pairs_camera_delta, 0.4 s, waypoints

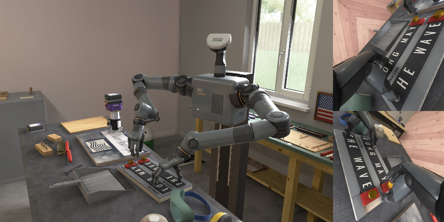R -144 207 1441, -1 96 27, -29 26 -92, 42, tips 16 17 123, 26 76 125, 6 76 125, -13 40 66. L 4 308 1252, -3 97 25, 99 -2 17, 96, tips 17 8 122, 29 -106 123, 6 -107 125, -18 -107 121. Base. Camera 674, 1 -96 -27

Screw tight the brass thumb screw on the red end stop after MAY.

R: position x=-13 y=+2 z=-9 rotation rx=+0.0 ry=-32.1 rz=-9.0 grip=+1 thumb thumb_x=+0 thumb_y=+0 thumb_z=+1 index index_x=+0 index_y=+0 index_z=+0 middle middle_x=+0 middle_y=+0 middle_z=+0 ring ring_x=+0 ring_y=+0 ring_z=+0 | L: position x=+1 y=+7 z=+2 rotation rx=+0.7 ry=+0.4 rz=-1.2 thumb thumb_x=+0 thumb_y=-1 thumb_z=+0 middle middle_x=+0 middle_y=+1 middle_z=+1
